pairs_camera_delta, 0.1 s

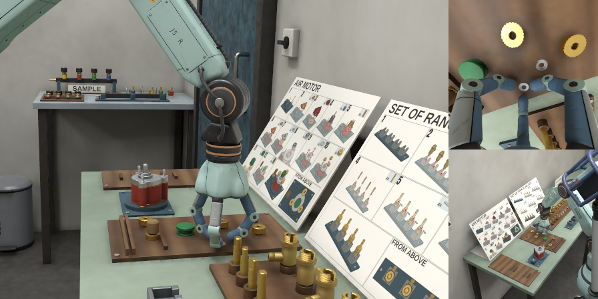R -8 163 933, -4 98 21, 76 17 -62, 26, tips 0 -21 133, 18 10 132, -18 10 132. Base. Camera 364, 4 -98 -22

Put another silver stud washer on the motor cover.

position x=+1 y=+2 z=+0 index index_x=+0 index_y=+0 index_z=+0 middle middle_x=+0 middle_y=+0 middle_z=+0 | base forward=+0 left=+0 turn_left=+0.0
